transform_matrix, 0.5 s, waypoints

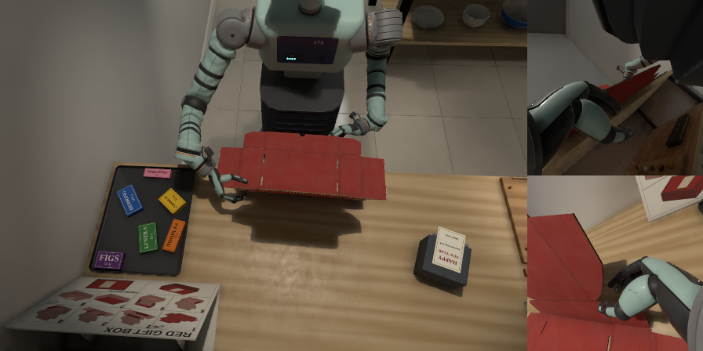R 540 -170 947, -10 95 -31, 92 -3 -39, 27, tips 13 18 104, 18 57 105, 3 59 105. L 267 116 805, 49 -70 -53, -30 44 -85, 30, tips 13 -18 105, 18 -60 105, 3 -61 105. Base. Camera 961 -50 1924, -43 -6 -90, -8 100 -3
right matrix: 0.372 0.922 -0.103 0.540 0.326 -0.026 0.945 -0.170 0.869 -0.386 -0.310 0.947; gripper: 0.027; thumb: 0.013 0.018 0.104; index: 0.018 0.057 0.105; middle: 0.003 0.059 0.105
left matrix: -0.820 -0.301 0.486 0.267 -0.572 0.435 -0.696 0.116 -0.002 -0.848 -0.529 0.805; gripper: 0.030; thumb: 0.013 -0.018 0.105; index: 0.018 -0.060 0.105; middle: 0.003 -0.061 0.105
base: 0.000 0.000 0.000

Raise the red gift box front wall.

right matrix: 0.305 0.877 -0.371 0.491 0.661 0.085 0.745 -0.191 0.685 -0.472 -0.554 0.975; gripper: 0.081; thumb: 0.013 -0.011 0.104; index: 0.018 0.089 0.105; middle: 0.004 0.090 0.105
left matrix: -0.820 -0.301 0.486 0.268 -0.572 0.435 -0.696 0.116 -0.002 -0.848 -0.529 0.805; thumb: 0.012 -0.018 0.105
